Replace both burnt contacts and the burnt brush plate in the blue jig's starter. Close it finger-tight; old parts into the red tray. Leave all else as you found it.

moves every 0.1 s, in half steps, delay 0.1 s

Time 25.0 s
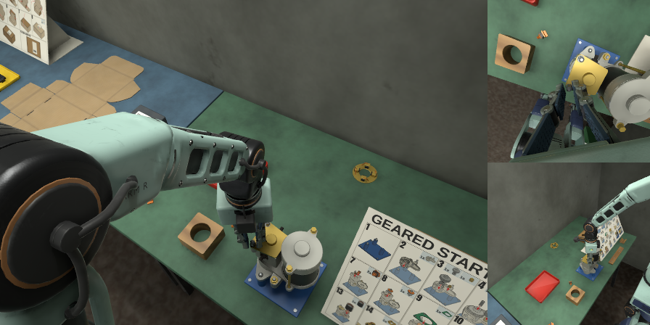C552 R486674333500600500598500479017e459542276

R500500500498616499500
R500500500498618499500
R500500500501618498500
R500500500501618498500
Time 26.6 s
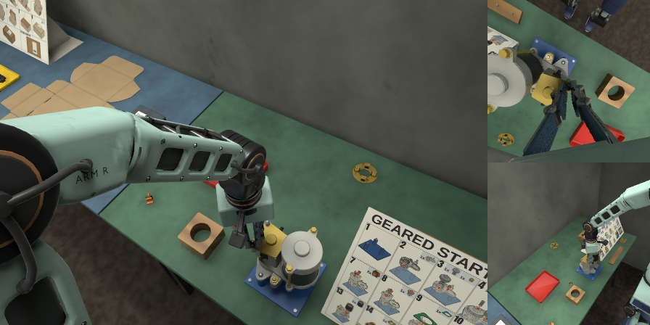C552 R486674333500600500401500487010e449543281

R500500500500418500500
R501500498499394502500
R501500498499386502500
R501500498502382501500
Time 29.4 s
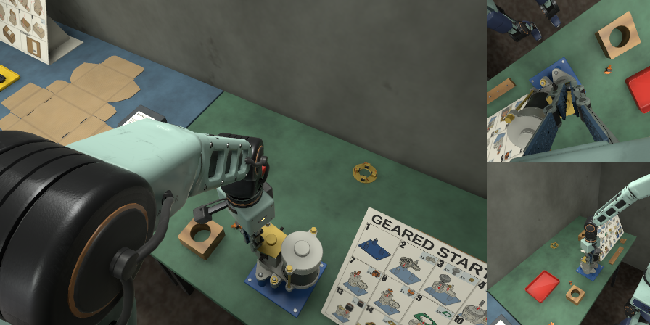C552 R486674333500600500439500579009e467542272

hold
hold
hold
R502502501500508500500
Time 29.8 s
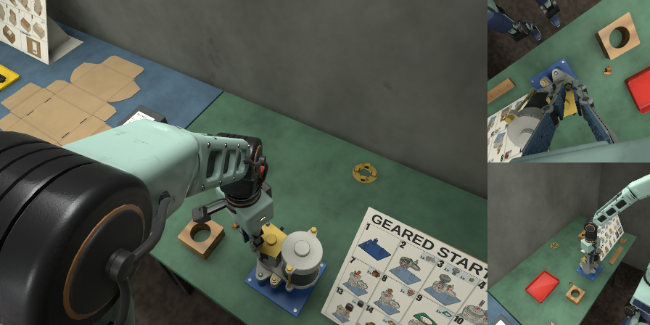C552 R486673333500600500439500579017e467542272

R500502500500542500500
R500500500500582500500
R500498500500604500500
R500500500500616500500
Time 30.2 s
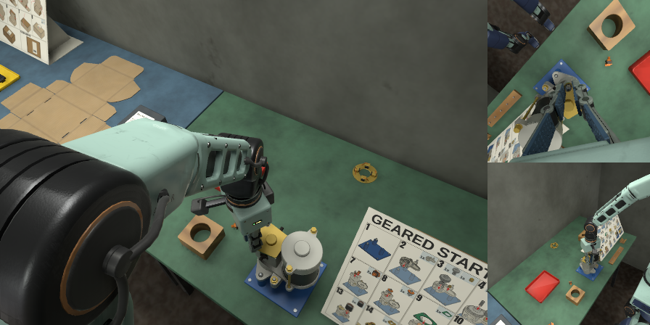C552 R486673333500600500476500597017e466542273

R500500500498620499500
R500500500498618499500
R500500500499620497500
R500500500501620498500
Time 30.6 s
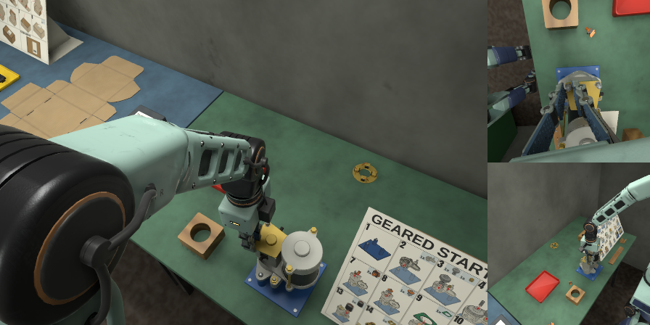C552 R486673333500600500560500580017e463542275

R500500500501620498500
R500500500500618500500
R500500500500618500500
R500500500498618499500
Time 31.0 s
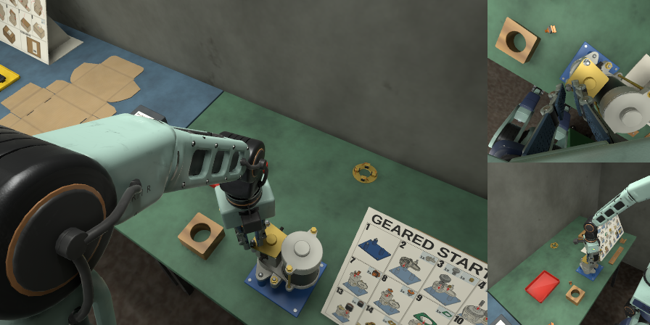C552 R486673333500600500600500502017e460542276

R500500500498620499500
R500500500501618498500
R500500500501620498500
R500500500500618500500
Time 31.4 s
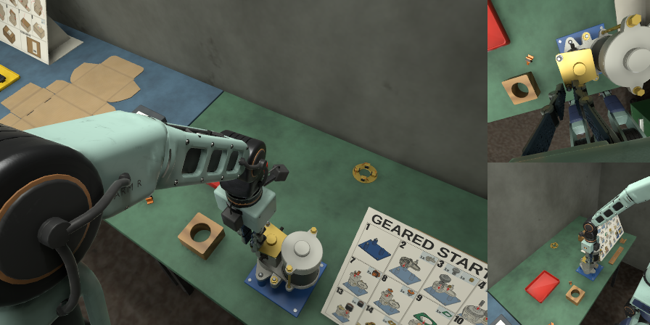C552 R486673333500600500565500424017e457542277

R500502500500620500500
R500500500498618499500
R500500500498616499500
R500500500501618498500
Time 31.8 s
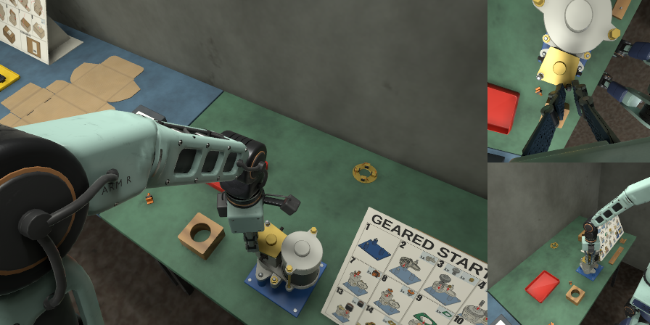C552 R486673333500600500480500402017e454542279

R500500500501620498500
R498500499501618498500
R500500500498610499500
R500500500500596500490e479504512
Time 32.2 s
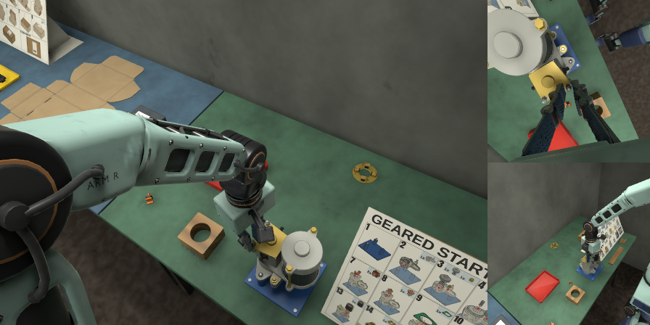C552 R486673333500600500417500445017e451543280

R500500500500558500500
hold
hold
R500500500500496500500
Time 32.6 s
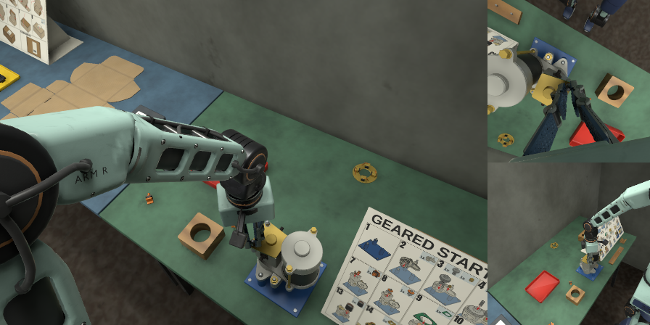C552 R486673333500600500401500488010e448543281

R500500500500474500500
R500500500500448500500
R500500500500418500500
R500500500500394500500
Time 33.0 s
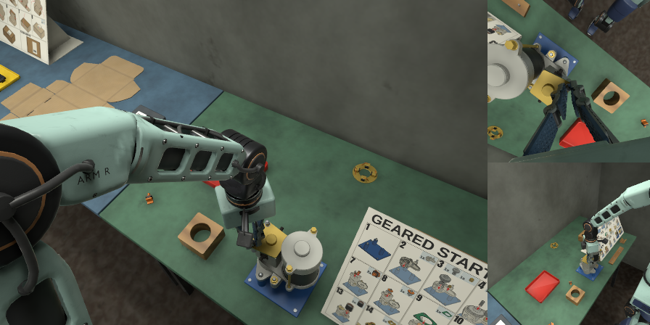C552 R486673333500600500408500461009e450543281

R500500500499384502500
R500500500499384502500
R500500500501380503500
R500500500501380503500
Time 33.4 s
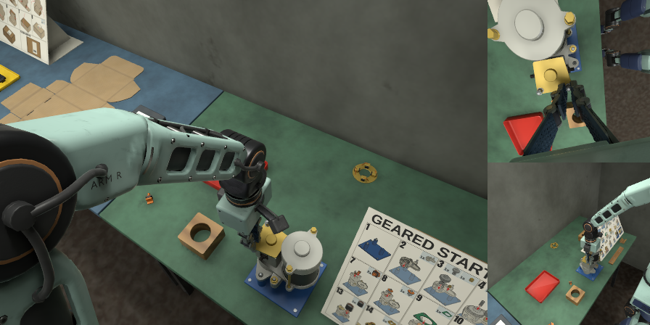C552 R486673333500600500470500405009e454542279

R500500500500382500500
R500500500500382500500
R500500500499380502500
R500500500499382502500
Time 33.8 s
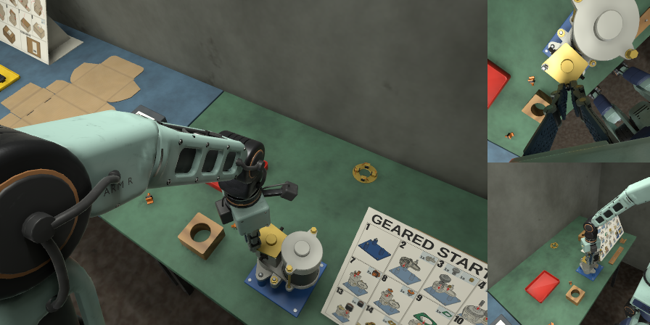C552 R486673332500600500556500417009e457542277

R500500500501384503500
R500500500501382503500
R499500502500380500500
R499500502500382500500
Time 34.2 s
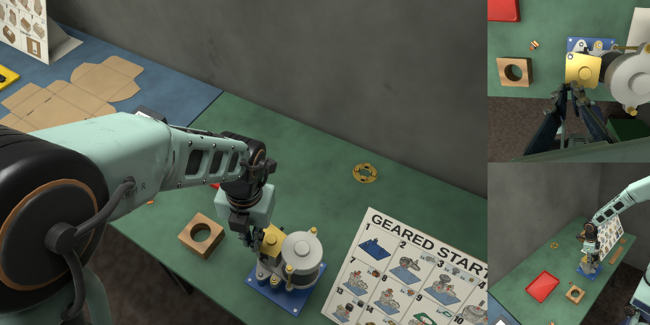C552 R486673332500600500600500491009e460542275

R499500502499382502500
R499500502499382502500
R499500502501384503500
R499500502501382503500
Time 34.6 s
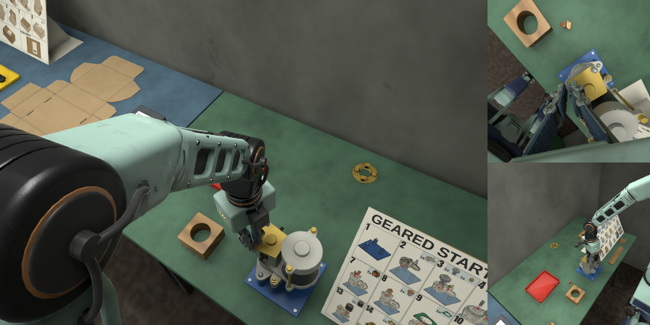C552 R486673332500600499569500572009e463542274

R499500502502380501500
R497500501502386501500
R497500501500406500500
R498500499499434502500
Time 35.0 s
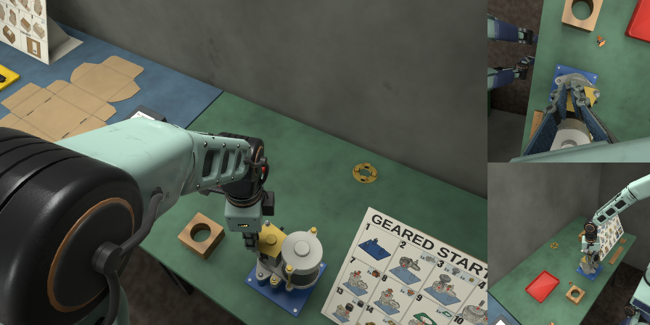C552 R486673333500600500491500600009e466542273

R500498500499462502500
hold
R500498500
R500496500
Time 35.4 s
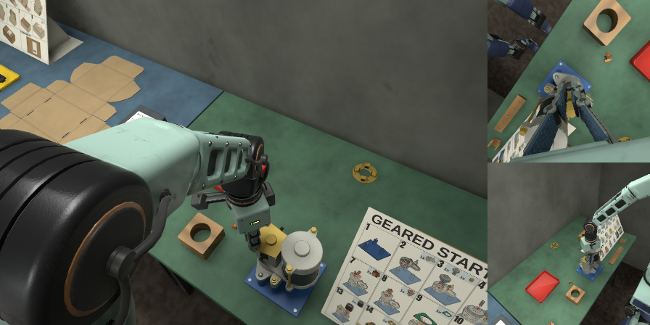C552 R486673333500600499468501595009e467542273

hold
hold
hold
R497492501500502500500
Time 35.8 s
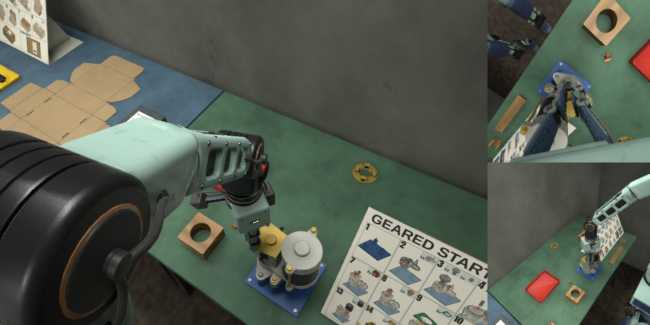C552 R486672333500600500468500595009e467542272

R491482501500506500500
R476478509500522500500
R464484516500538500500
R464506516500550500500
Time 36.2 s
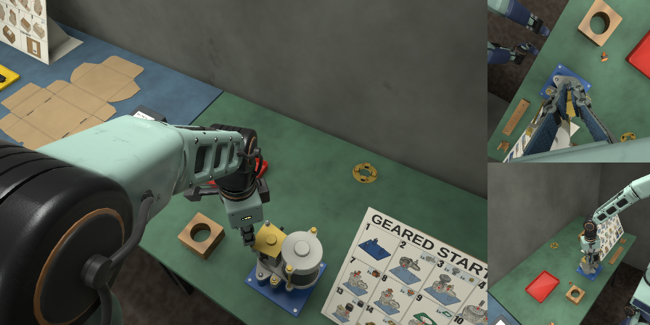C552 R482669334500600500484500599009e463541271

R469536511500558500500
R476574509500570500500e503520556
R478600510501584498500
R478610510501590498500
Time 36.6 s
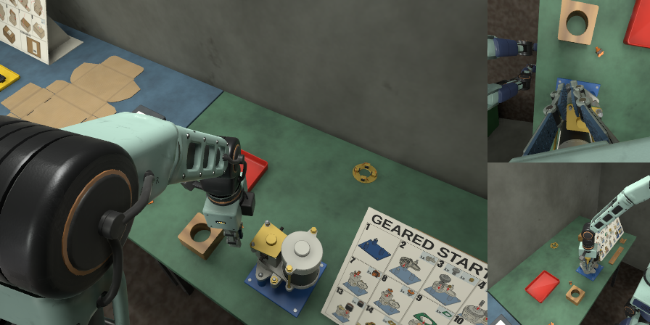C552 R476683337500600500535500594009e464545282

R477612507500590500500
R481594507500574500500
R488576505501556498500
R493558502503532499500
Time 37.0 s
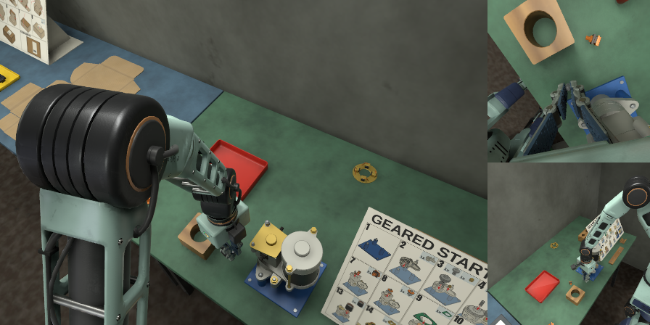C552 R472704338500600499580501561009e463556300

R496548501503514499500
R500532500
R500518500500500500500
R501508498
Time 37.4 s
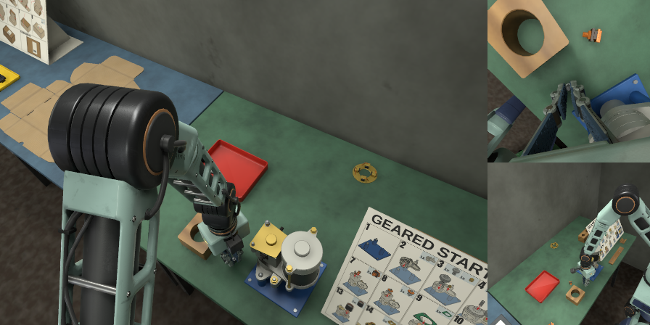C552 R471712338500600500583500555009e464561306

hold
hold
R500500500500500500509
hold
hold
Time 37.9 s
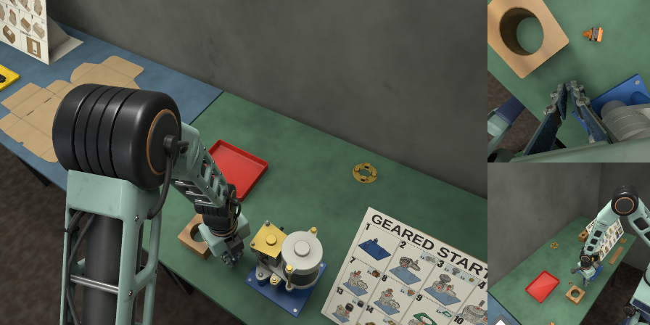C552 R471712338500600500583500555012e464561306

hold
hold
hold
R499486502
R501466503
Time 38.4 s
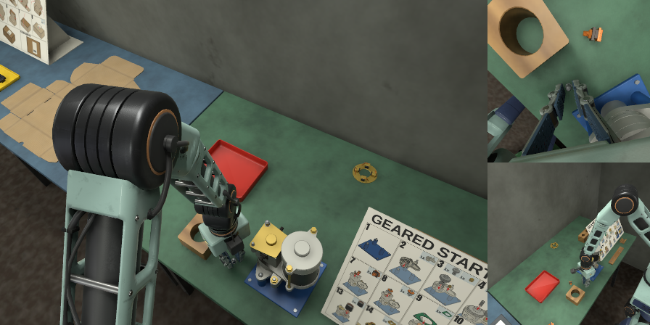C552 R471712338500600500583500555019e464560305

R506438502
R512412502
R516390503
R518380504500502500500
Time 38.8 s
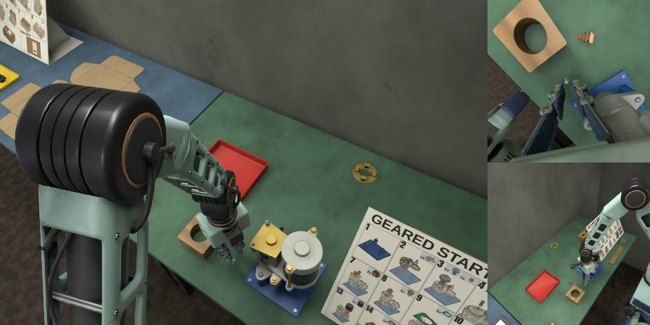C552 R473696339500600500583500555019e461550292

R519376506500512500500
R519386506498526499500
R521418507497550501500
R521450507497572501500
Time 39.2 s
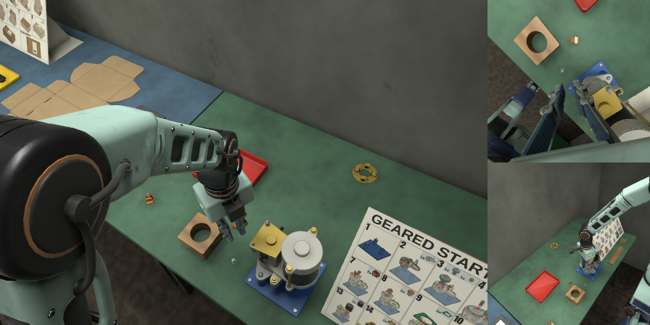C552 R477671340501600501590499543019e457542277

R522476505498588499500
R517494505498594499500
R517500505500596500500
R520502504501598498500
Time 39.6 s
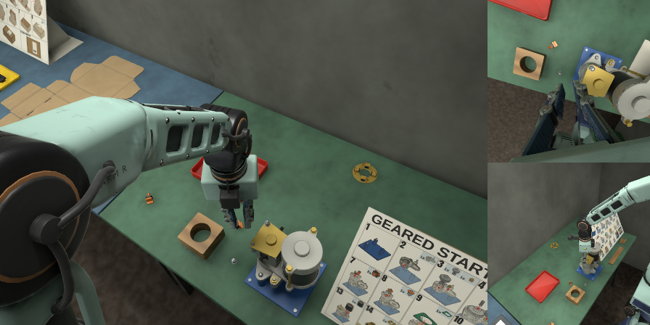C552 R481666341500600500599500487019e456542277

R520500504501596498500
R517500505500598500500
R517500505500600500500
R518500504499596497500e487506515
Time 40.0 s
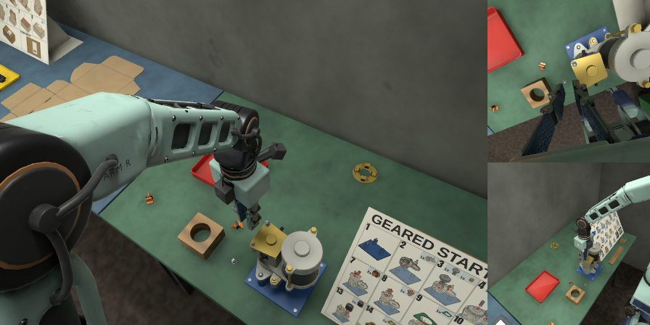C552 R485666342500600500557500418019e455543280

R518500504499596497500e486506517
R517500505500598500500e489506515
R520500504500598500500e491506514
R518500504501598498500
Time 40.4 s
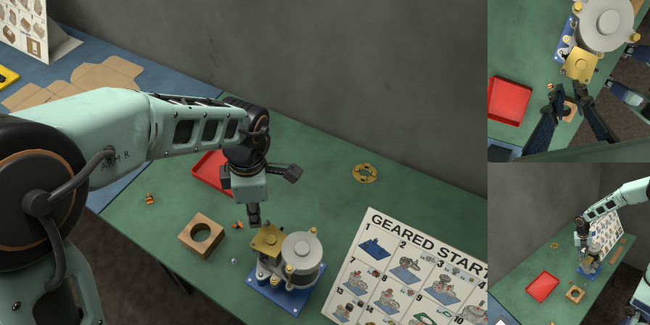C552 R489666343500600500487500401019e453544283

R517500505501598498500
R517500505501596498500
R516502503500584500500
R512502502500568500500
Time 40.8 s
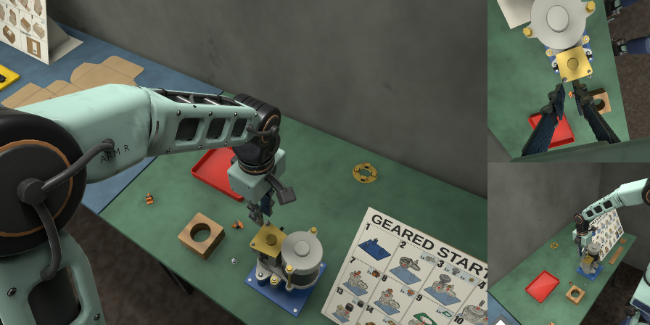C552 R493666344500600500424500435019e451546286

R508510502500544500500
R504516501498522499500
R502514501498508499500
R502504501501502498500
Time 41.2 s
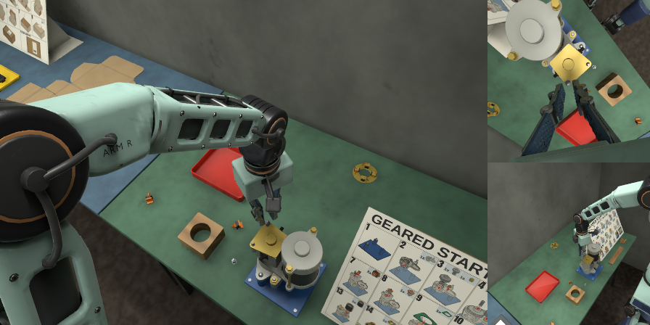C552 R495669344500600499409499459019e450547289

hold
hold
R498512499
R498524499
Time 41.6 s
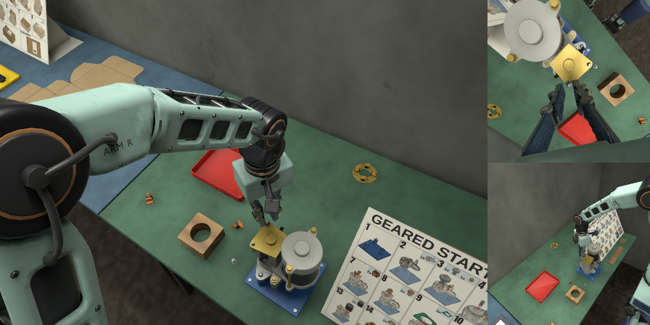C552 R495669344500600500409500459019e450547290

R500528500
R500524500
R500514500
hold
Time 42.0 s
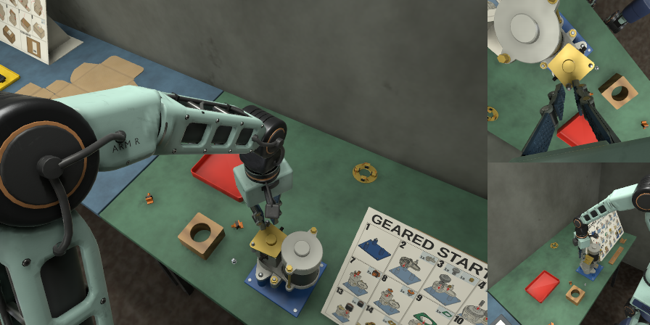C552 R495674344500600500409500459019e451549292

R500500500
hold
R500500500500500500488
hold
hold
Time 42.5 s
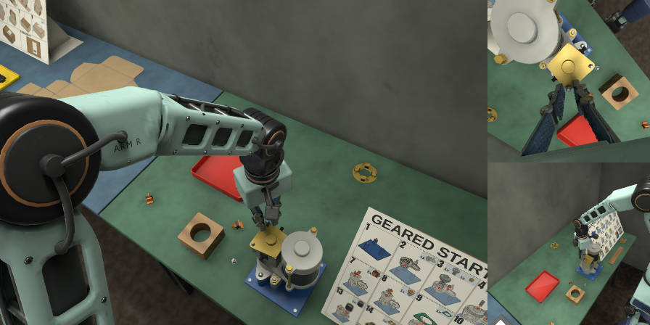C552 R495674344500600500409500459013e451549292

hold
R500500500500496500500
R500500500499474502500
R500500500499448502500
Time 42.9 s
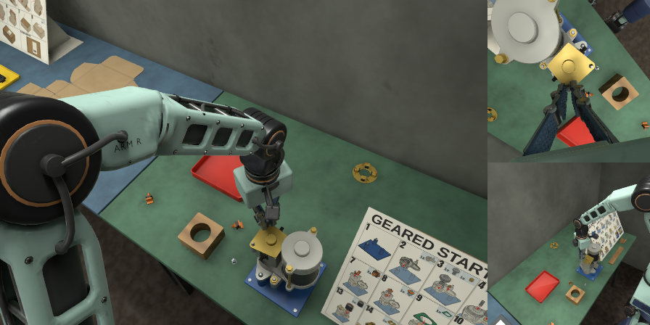C552 R495674344500600500410500456010e451549292

R500500500502418501500
R500500500502394501500
R500500500499386502500
R500500500499386502500
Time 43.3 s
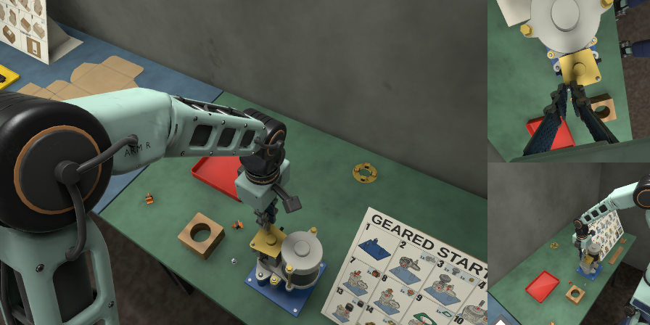C552 R495674344500600500456500410010e456548290

R500500500501382503500
R500500500501382503500
R500500500499382502500
R500500500500382500500
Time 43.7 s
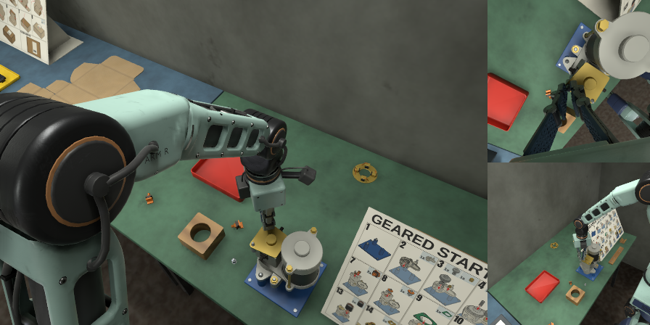C552 R495674344500600500542500409010e461547287

R500500500501382503500
R500500500501384503500
R500500500500384500500
R500500500500382500500
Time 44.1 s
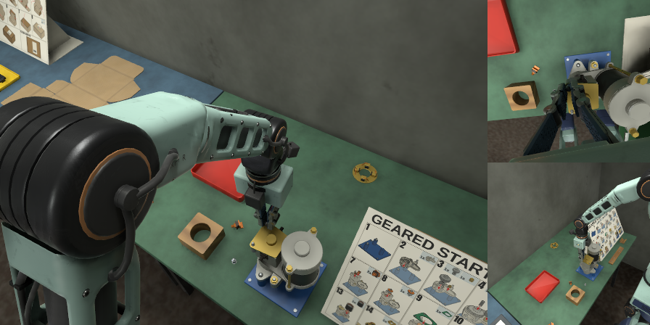C552 R495674344500600500593500464010e465547285

R500500500499382502500
R500500500499384502500
R500500500501382503500
R500500500501382503500
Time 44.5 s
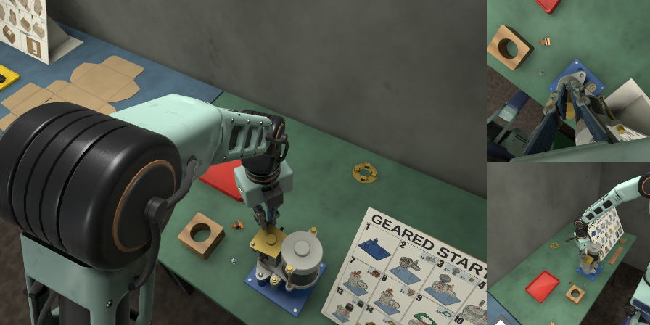C552 R495674344500600500581500559010e471547282

R500500500502382501500
R500500500502384501500
R500500500502382501500
R500500500499388502500
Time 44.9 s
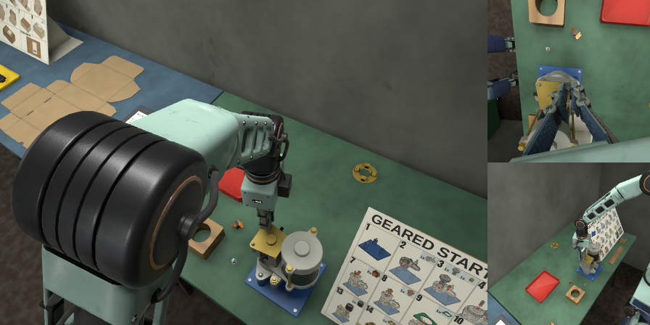C552 R495674344500600500506500600009e476548280

R500500500499406502500e514502494
R500500500500432500500
R500500500502464501500
hold
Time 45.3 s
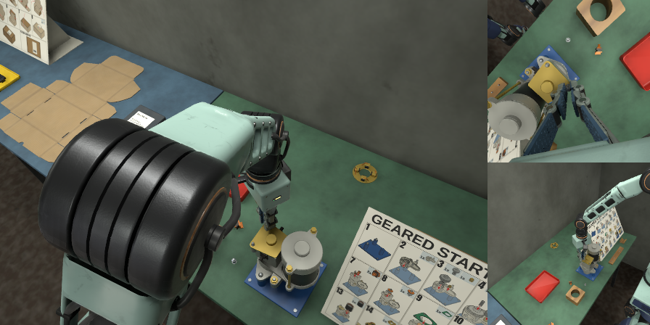C552 R495674344500600500447500585009e478548279

hold
hold
R500500500500500500510
R500500500500500500507
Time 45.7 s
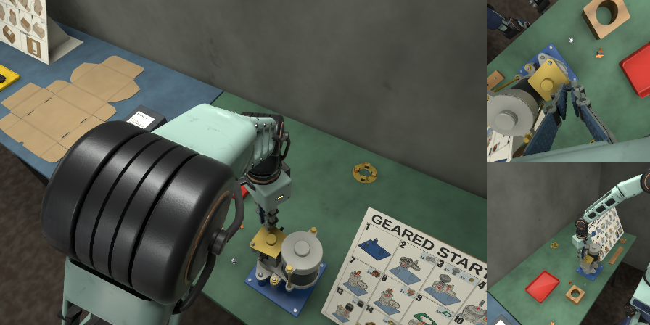C552 R495674344500600500445500584010e479548278

hold
hold
R500500500500524500500
R500500500498562499500
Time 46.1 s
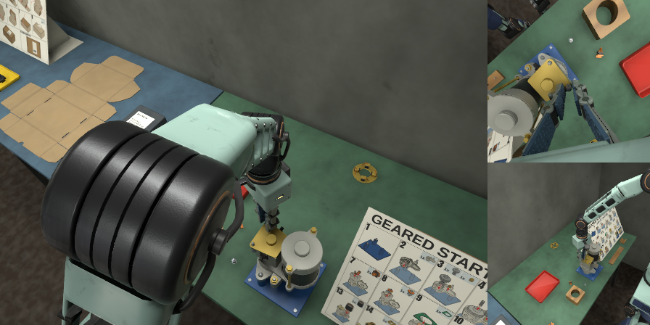C552 R495674344499600500451500587017e478548279

R498500499499594497500
R497500501499610497500
R500500500500616500500
R502500501500620500500
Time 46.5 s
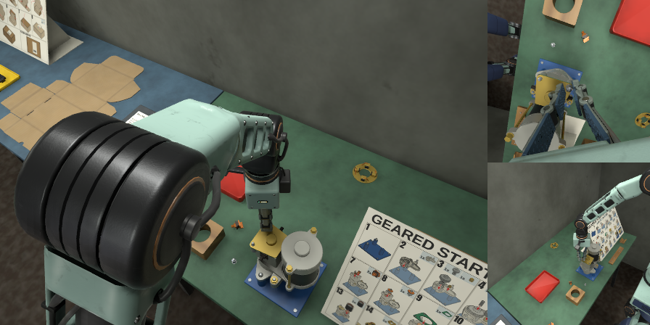C552 R495674344500600500528500596017e473547281

R500500500498618499500
R500500500499618497500
R500500500499620497500
R500500500500620500500
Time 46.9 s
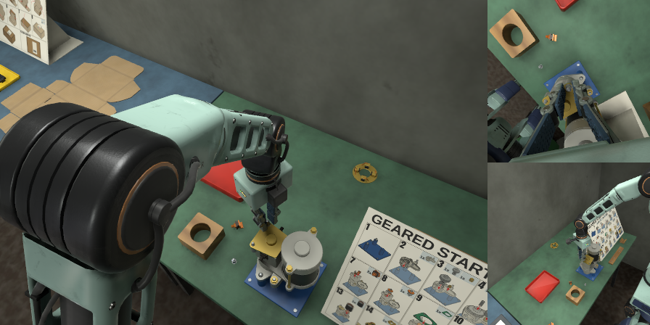C552 R495674344500600500592500539017e468547283

R500500500500620500500
R500500500499620497500
R500500500499616497500
R500500500500620500500
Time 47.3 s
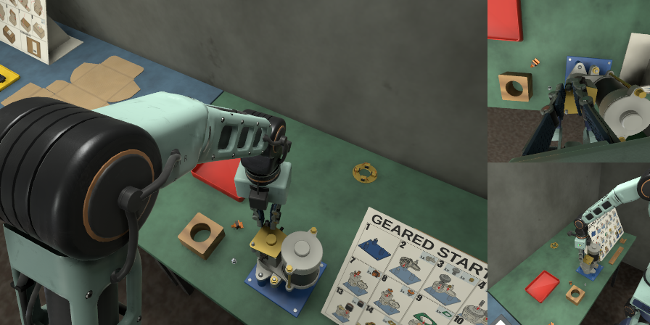C552 R495674344500600500588500452017e464547286

R500500500500618500500
R500500500498618499500
R500500500498618499500
R500500500501618498500
